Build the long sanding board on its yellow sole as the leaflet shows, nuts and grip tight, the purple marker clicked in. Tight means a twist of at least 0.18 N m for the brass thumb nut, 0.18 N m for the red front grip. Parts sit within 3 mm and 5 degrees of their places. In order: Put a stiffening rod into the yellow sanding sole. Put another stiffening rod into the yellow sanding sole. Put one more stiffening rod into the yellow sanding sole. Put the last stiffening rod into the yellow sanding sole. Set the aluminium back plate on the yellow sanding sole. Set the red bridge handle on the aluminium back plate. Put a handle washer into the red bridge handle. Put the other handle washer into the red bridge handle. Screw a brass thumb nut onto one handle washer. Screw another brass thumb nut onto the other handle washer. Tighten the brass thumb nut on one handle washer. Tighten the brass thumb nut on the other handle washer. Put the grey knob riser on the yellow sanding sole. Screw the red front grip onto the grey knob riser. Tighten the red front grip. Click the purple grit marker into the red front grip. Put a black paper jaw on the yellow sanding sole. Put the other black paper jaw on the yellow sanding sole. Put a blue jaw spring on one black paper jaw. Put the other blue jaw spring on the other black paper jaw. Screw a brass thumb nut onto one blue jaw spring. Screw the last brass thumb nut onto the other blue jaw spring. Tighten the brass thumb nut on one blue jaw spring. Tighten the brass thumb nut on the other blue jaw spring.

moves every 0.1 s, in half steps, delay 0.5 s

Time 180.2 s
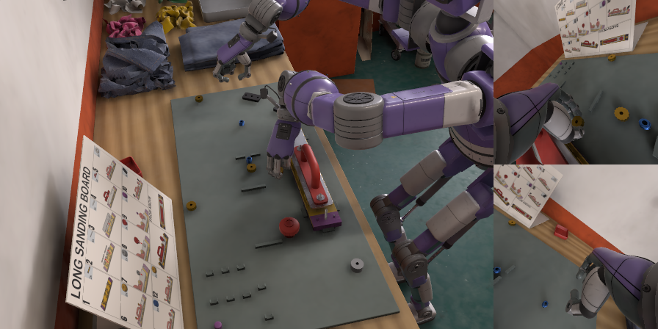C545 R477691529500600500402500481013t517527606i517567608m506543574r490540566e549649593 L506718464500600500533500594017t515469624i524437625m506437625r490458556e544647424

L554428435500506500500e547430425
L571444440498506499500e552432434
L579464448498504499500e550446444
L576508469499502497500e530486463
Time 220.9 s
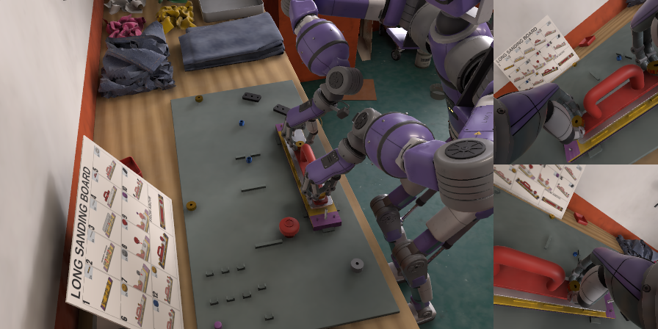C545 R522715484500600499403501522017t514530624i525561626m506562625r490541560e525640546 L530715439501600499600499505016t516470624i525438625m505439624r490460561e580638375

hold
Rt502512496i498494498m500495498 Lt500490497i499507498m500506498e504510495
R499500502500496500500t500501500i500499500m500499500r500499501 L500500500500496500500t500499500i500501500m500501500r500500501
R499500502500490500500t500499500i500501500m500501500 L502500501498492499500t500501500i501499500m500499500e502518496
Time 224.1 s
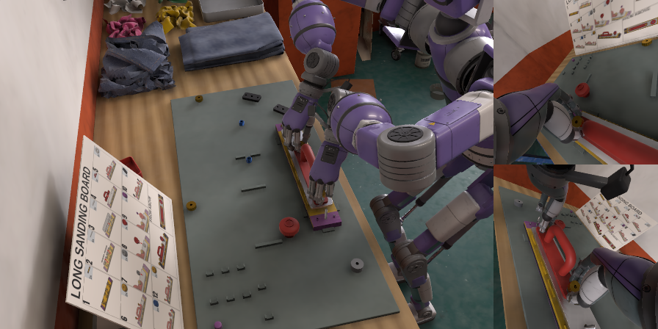C545 R522715484500600500431500428018t514529625i524561626m506563625r490540565e533634570 L530715439500600500547500588018t516471624i524437625m506438625r490460565e559644393

R500500500502608501500r500501497e489512409 L503500499501608498500
R500500500502600501500e496490421 L503500499503600499500t500480493r500499497
R500500500500566500500 L501500498502566501500e533484486
R500498500500528500500r500501498e501492478 L501500498502528501500
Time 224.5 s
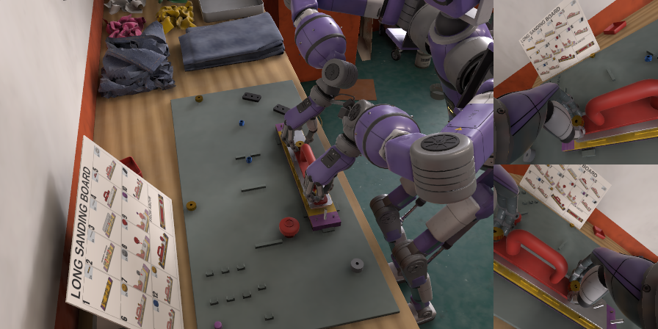C545 R522715484501600500400500490017t514530624i524561626m506562625r490540561e526640555 L530715439500600500593500537017t516470624i524437626m506438625r490460561e572639380

L500500500m500510495r500499499
hold
Rt503519494i498490497m500491496r500501499 Lt500484494i498509497m500509496
Rt501508498i499496499m500496499r500501500 Lt500493498i499504499m500504499
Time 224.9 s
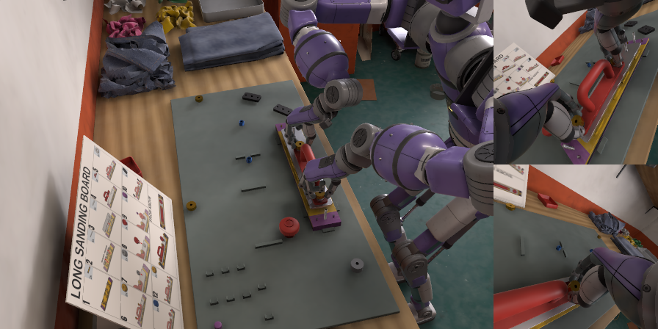C545 R522715484500600500422500563017t514530624i524561626m506562625r490541558e524641535 L530715439501600499592499461016t516469624i524437625m506437625r490459558e588634371

R500500500500498500500t500499500i500501500m500501500r500500501 L500500500500498500500t500501500i500499500m500500501r500501500
R500500500500494500500t500499500i500501500r500499501 L502500501500492500500m500499500e505518494
R500500500500484500500t500499500i500502500m500502500 L502500501500484500500t500501500i500498500m500498500e502526495
R500500500500452500500t500498500i500502500m500502500 L503502499501454498500t500501500i500498500m500497500e493542497
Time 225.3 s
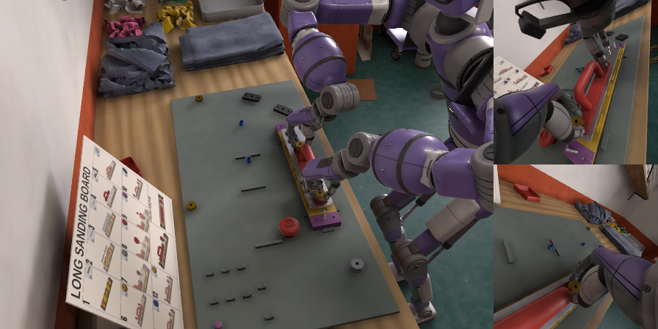C545 R521715484500600500431500572017t514530624i524561626m506562626r490542556e524640533 L530715439500600500586500450017t516469624i524437625m506437625r490458556e590634370

R500500500500416500500t500496500i500505500m500505500 L500500500500416500500t500504500i500495500m500495500r500500501
R502500501501394498500t501493499i500508499m500507499r500499504e508470574 L500500500500394500500t500506500i500493500m500494499r500501505
R500498500500388500500t501496500i500506500r500499505 L497496503499388502500m500495499
R502500501500390500500m501503500r500498506e524470597 L497500503499388502500i500498500m500498500r500501506e397514572
R502500501498390499500i500501500r500499505 L499500502497388501500r500500505e398506583
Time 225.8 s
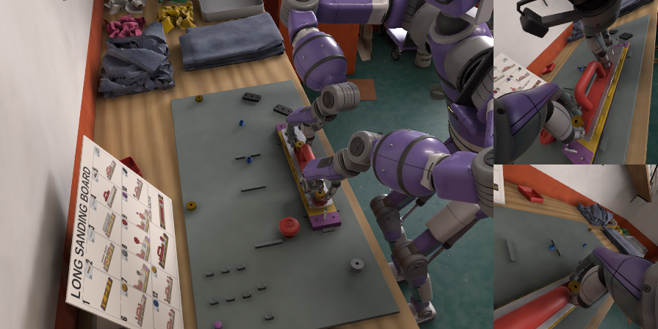C545 R521715484500600500427500568021t514528625i524563626m506564626r490542557e524639533 L530715439500600500589500455021t515471624i524435625m506435626r490459556e590637370

R502498501498388499500t500501500r500500504e537494607 L500498500498390499500r500500504e413508584
R500498500498388499500 L499500502498390499500r500500503e426504580
R497498501498426499500e525496555 L501502503498424499500e453494555
R498496499497470501500r500500501 L500498500
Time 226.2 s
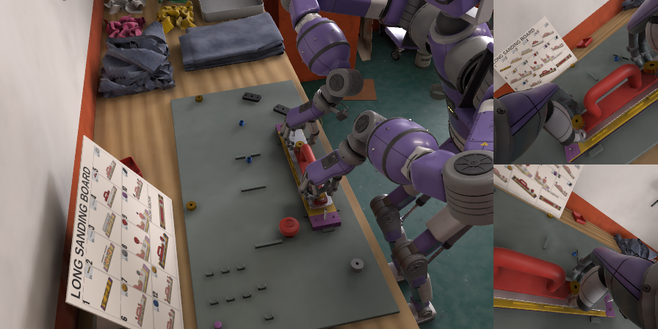C545 R521715484500600501400500505033t515522624i524570625m506571625r490541560e526634547 L530715439501600501598499522032t515476624i524429625m506429625r490460560e578643375

L501498498498494499500
R500500500498500499500
hold
hold
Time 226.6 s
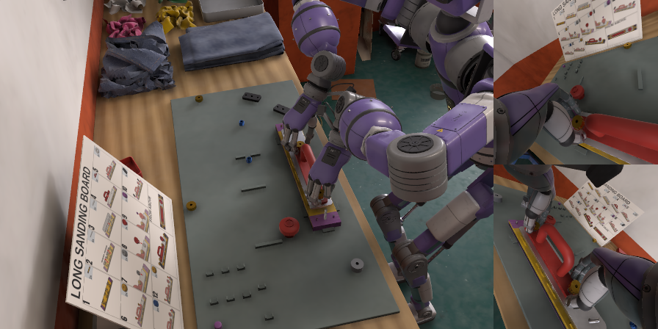C545 R522715484500600501427501432034t515522624i524571625m507571626r490540565e532631566 L530715439500600501552499586033t515477624i524429625m506429625r490460565e561645390

Rt500502500i500498500m500498500 L498502499t500499500i500502500m500502500
Rt500505500i500495500m500494500e500508500 Lt500495500i500505500m500505500
Rt500505500e500514504 Lm500505500
R500500500500502500500t500505500i500495500m500494500 L499498502501502498500i500505500m500505500
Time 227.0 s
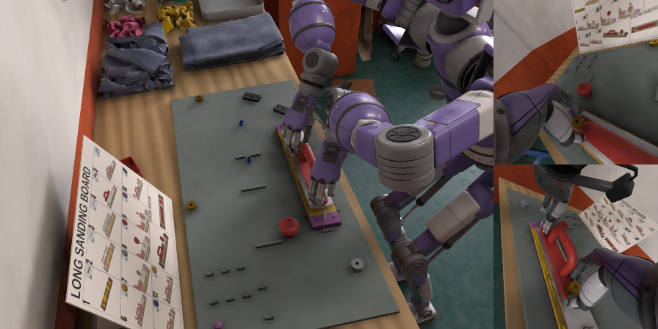C545 R522715484500600500437500422034t515523624i524571625m507571626r490540566e534631570 L530714439499600500539500592033t515477624i524429625m506429625r490460566e558644394

Rt500505500i500495500m500494500e500510504 Lt500496500i500505500m500505500
R500500500500504500500t499500500i500495500m500494500 L500500500500504500500t500496500i500505500m500505500
R500500500500510500500i500495500m500499500 L500500500500510500500i499505500m500501500
R500500500500522500500t500499500i500494500 L500500500500522500500t500497499i499502499m500503499
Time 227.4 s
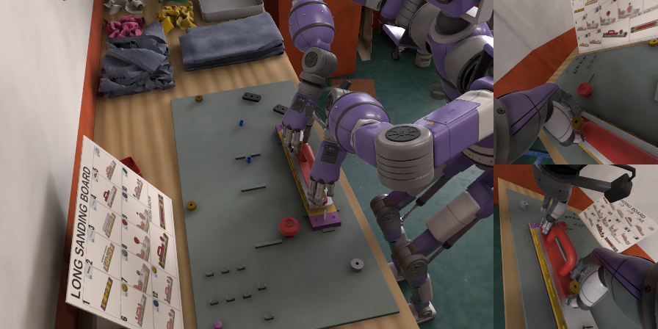C545 R522715484500600500437500423030t515524624i524569625m507569626r490540566e534631570 L530715439500600500539500592030t515476624i524431625m506431625r490460566e558644394

R500502500501554498500t501510498i499497499m499495498r500500499 L500502500500554500500t500489497i499505498m500506497r500500498e525484474
R500502500501590498500t502518495i498495497m499491496r500500497 L500502500500588500500t501481494i498509497m499510496r500500497
R500502500502608501500t502523493i497491496m499488495e462526410 L501500498502608501500t501480493i498510496m499510495e572476429
R500502500502610501500i498490496m500488495r500500497 L503500499502610501500t501479493i498510497m500511496r500500497
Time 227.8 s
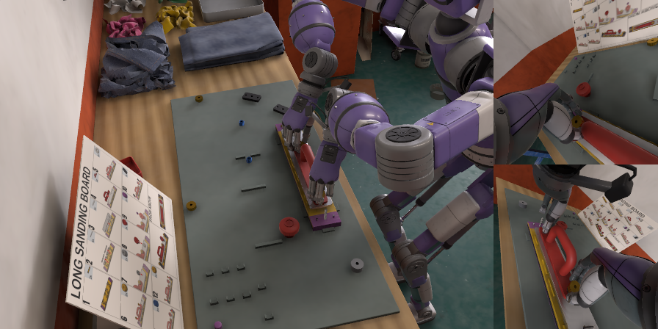C545 R522715484500600500435500424020t515528625i524563626m507563626r490540566e534634571 L530714439500600500541500591020t515472624i524436626m506436626r490460566e558644393

R498500499502610501500r500500497e471518395 L503500499500612500500i499510497m500510496r500500497e596488425
R497500501502608501500e482510395 L501500498500610500500
R499500502502606501500r500500497e490506407 L501500498502606501500r500500497
R500500500502600501500e496492421 L501500498503598499500
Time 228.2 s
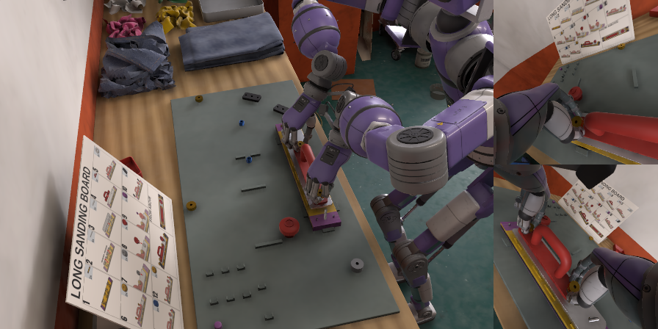C545 R522715484501600500412501453018t515529624i524561626m506562626r490540565e530637565 L530715439501600500572500570018t516470624i524438625m506437625r490460564e564641388

R500500500502570501500r500501497 L500500500502568501500r500499497
Re500490480 L498500499502526501500
Rt503520493i498492497m499489495r500501498
R500500500500500500500t502515495i498494498m499492496r500501498 Lt499480493r500499499
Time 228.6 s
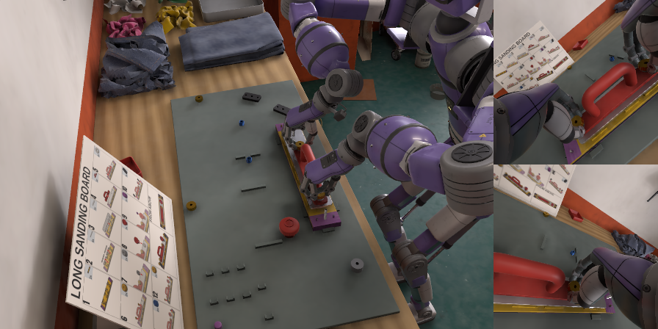C545 R521715484500600499405501531017t514529624i524561625m506562625r490540561e524641544 L530715439501600499600499496017t516469624i524438625m506438625r490460561e582638373

Rt502516495i498493498m499491496
Rt502515496i499493498m500492497r500501499
Rr500501499 Lr500499499
Rt501509498i499496499m500495498 Lt499488497i499506498m500506498
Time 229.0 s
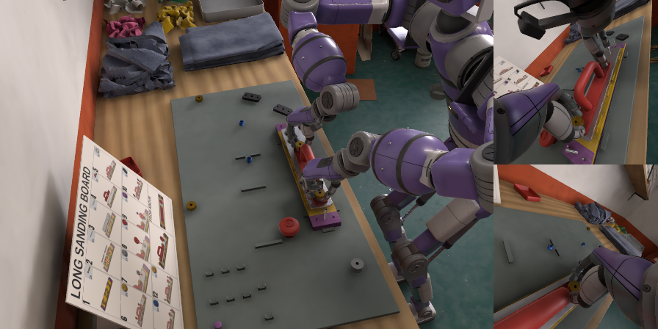C545 R521715484500600500431500572017t514530624i524561625m507562626r490541558e524640533 L530715439500600499586500449016t516469624i524438625m506438625r490459558e589634370

R500500500500498500500t500502500i499499500m500499500r500499500 Lt500498500i500501500m500501500r500501500
R500500500500496500500t500499500i499501500m500501500r500499501 L500500500500496500500t500501500i500499500m500499500r500501501e504514495
R500500500500490500500t500499500i500502500m500501500 L500500500500490500500t500501500i500498500m500498500e505522494
R500500500500472500500t500498499m500502499 L502502501501472498500t500501500i500498500m500498500e497532497
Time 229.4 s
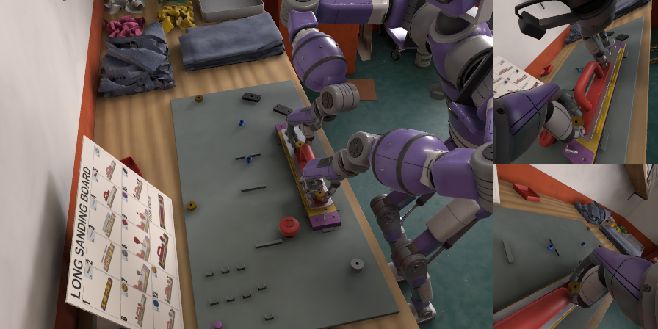C545 R521715484500600500431500572017t514529624i524561625m506562625r490542556e524640533 L530715439500600500586500450016t516469624i524438625m506438625r490458557e590634370

R500500500500434500500t500498500i500503500m500503500 L500502500500434500500t500502500i500497500m500498500
R498500499500402500500t500494500i500506500m500508500r500499503 L500502500500402500500t500506500i500493500m500494500r500501502
R499502502500388500500t500496500i500506500r500499505e512472585 L499500502499388502500t499505500i499493500m500494500r500501505
R499500502500386500500m500504500r500498506e520468597 L498498504499386502500i499496500r500501506e399516562
R502500501500386500500i500502500r500499506 L499500502499386502500m501499500r500501506e396508578
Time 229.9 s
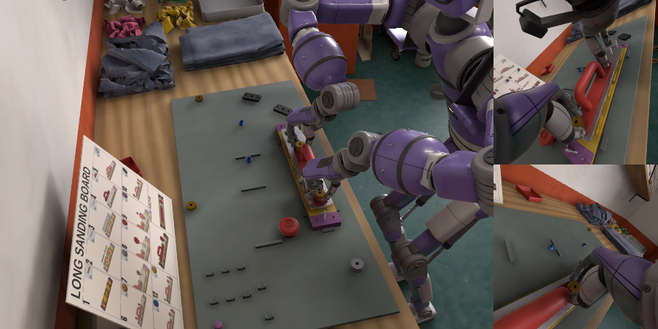C545 R521715484500600500428500570021t515528625i524563625m506563626r490542556e524640533 L530715439500600500588500453020t516472624i524436625m506436625r490458557e590636370

R501496498498388499500 L497498501497386501500r500500504e404508586
R502500501499390497500r500500503e537500603 L499502502498388499500e419514582
R499498502498404499500 L501500503498404499500e439498567
R497498501497446501500 L501498503498448499500r500500501
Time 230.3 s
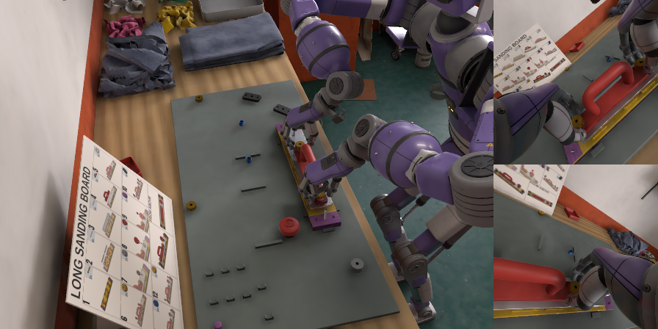C545 R521715484500600500401500517031t514523624i524568625m506570626r490541559e525635544 L530715439501600500599499511031t516476624i524430625m506431625r490459559e581643373

hold
L501500498499498497500
R500500500498500499500
L499502502500500500500
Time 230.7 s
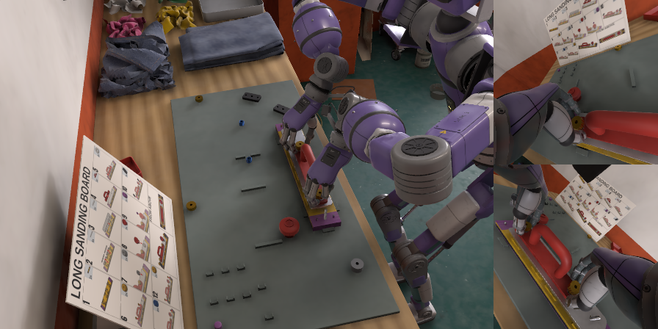C545 R522715484500600501420501440033t514523624i524570625m506571626r490540565e531631564 L530715439500600501560499580033t515477624i523429625m506429626r490460565e562646389

hold
hold
hold
Rt501501500i500498500m500498499 L501500498t500498500i500502500m500502500
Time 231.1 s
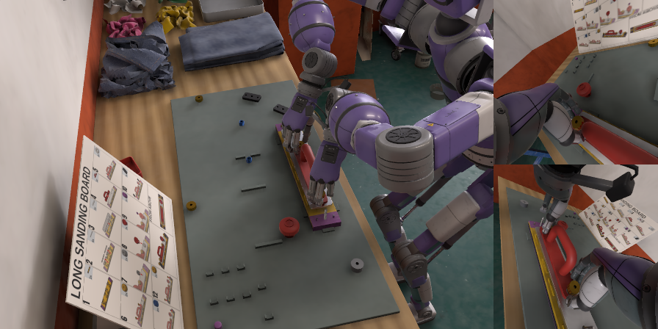C545 R522715484500600501437500422033t514523624i524570625m506571626r490540566e534630569 L530715439500600500540500592033t515477624i523429625m507429626r490460566e558645394

Rt501505500i500495500m500494500e499512502 Lt500495500i500505500m500506500
R501500498500502500500 Lt500495500i500505500
Rt500504500i500495500m500495500e499516506 L500500500500502500500t500495500i500505500m500506500
R502502501500502500500t500504500i500495500m500494500 Lt500495500i500505500m500506500
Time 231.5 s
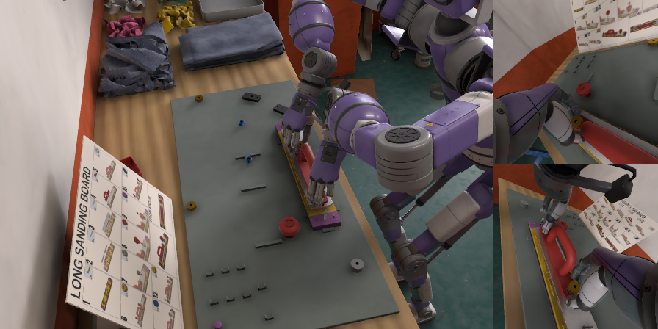C545 R522715484500600500437500422033t514523624i524570625m506571626r490540566e534630570 L530715439500600500540500592033t515477624i523429625m507429626r490460566e558645394

R502500501500504500500t500499500i500495500m500494500 L500498500500504500500t500495500i500505500m500506500
R500500500500510500500i500495500m500499500 L500500500500510500500t500501500i500506500m500500499
R500500500501522498500t500503499i500498499m500497498 L500500500500522500500t500492498i500504499m499505498r500500499
R500500500501554498500t501512497i499495498m500494497r500501498 L500500500500554500500t501484495i499507497m499508496r500500497e526482468
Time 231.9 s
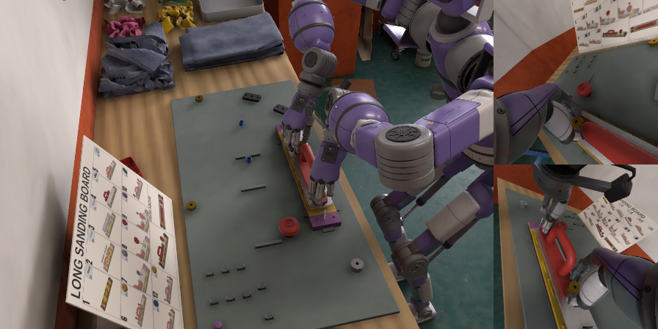C545 R522715484500600500436500423024t515526624i524566625m506566626r490540566e534632570 L530715439500600500540500592023t515473624i523433626m507435626r490460566e558644394

R500502500500588500500t502519495i498492497m500490496r500500497 L500500500500588500500t501483495
R500500500501606503500t501516496m500492497e461524412 L501500498500606500500t501483495m500508497r500500497e573474428
R500500500502612501500t502517495i498491497m500491496r500500497 L501500498500612500500t501482494i498508497m500509496r500500497
R498500499502614501500t502518495i498490497m499490496r500500497e471512386 L501498498502612501500t500480493i498509497e598488424
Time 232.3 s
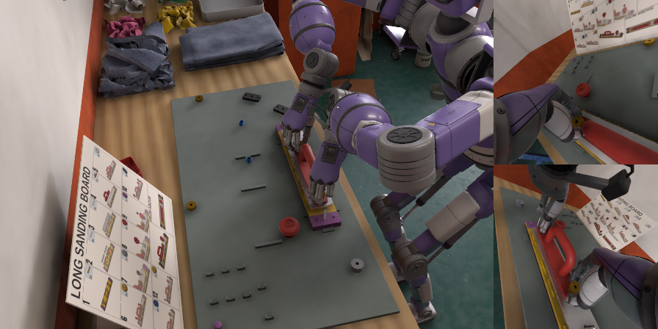C545 R522715484500600500432500426021t515526624i524562626m506563626r490540566e533634571 L530715439500600500545500589020t516472625i524437626m507437626r490460566e559644393

R500500500502612501500t502519494m499489496e480514394 L501500498502610501500t500479493i498510497m500510496r500500497
R500500500502606501500r500501497e490510407 L503500499502606501500r500500497
R500500500502600501500t502520494m500490496e495494423 L503500499501602498500t499480493
R500500500502570501500e500484447 L500498500502570501500t499481493r500499498
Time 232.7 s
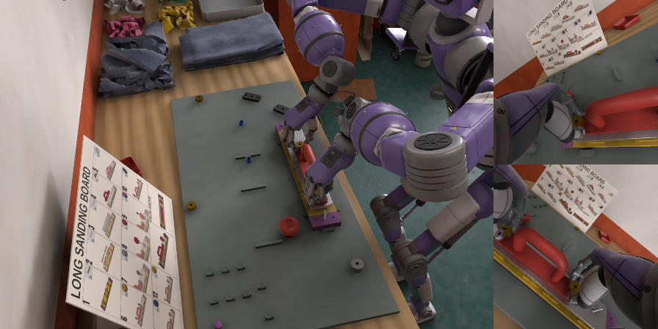C545 R522715484500600500402500480018t515529624i524562625m506562625r490540563e528639560 L530715439501600500589500546017t516470624i524437625m506438625r490460563e568640384

Rr500501497 L500498500504528502500
R500500500500506500500t502518494i499491497m500491496
Rt502513496i499493498m500493497 Lr500499499
Rt502511497i499494498m500494497r500501499 Lt500484495i499509497m500510496
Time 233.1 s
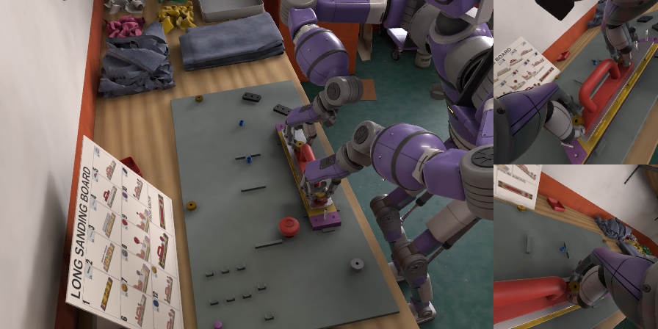C545 R521715484500600499417500556017t515529624i524561625m506561625r490541559e524642540 L530715439500600499595499469016t517469624i524436625m506438626r490460559e586637371

R500500500500498500500t501505499i499498499m500497499r500501500 Lt500493498i500504499m500504498
Rt499500500i499500500m499500500r500500501 L500500500500498500500t500501500i500499500m500499500r500501501e504510495
R500500500500492500500t500499500i500501500m500501500r500499501 L500500500500492500500t500501500e505516494
R500500500500484500500t500499500i500502500m500502500 L500500500498484499500t500501500i499498500m500498500e499522497
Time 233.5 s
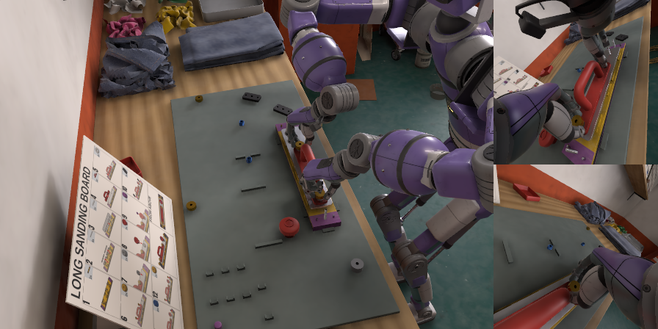C545 R521715484500600500431500572017t515529624i524561625m506562625r490542556e524640533 L530715439500600500586500449017t516469624i524437625m506437626r490459557e590634370

R500500500500454500500t500498500i500502500m500502500 L502500501499454497500t500502500i500498500m500498500e490538498
R500502500500416500500t500496500i500505500m500505500 L502500501501416498500t500504500i500495500m500495500
R500500500500394500500t500494500i500507500m500508500r500499504e509464572 L500500500500394500500t500506500i500494500m500493500r500500504
R502500501500390500500m501506500r500499505 L497498503499390502500m500494499r500501506
R500498500500386500500t500499500r500498506e522470600 L497500503499386502500t499503500i500498500m500497500r500501506e395514571
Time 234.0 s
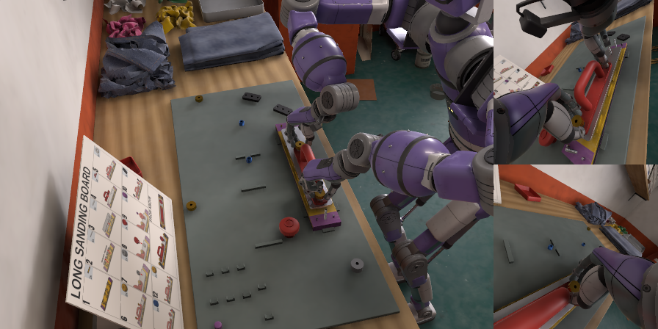C545 R521715484500600500429500571020t514528624i524562625m505563626r490542557e524640533 L530715439500600500588500452020t516471624i524435626m506436626r490459558e590636370

R500500500498390499500r500499505 L497500501497388501500m500500499r500500504e399506581
R502498501498388499500r500500504e537492611 L497500501498386499500i500501500m500501500r500500503
R501500503498390499500 L499502502496390498500m500501500e425504578
R497498501497422501500e528494559 L501500503496424498500e451494559
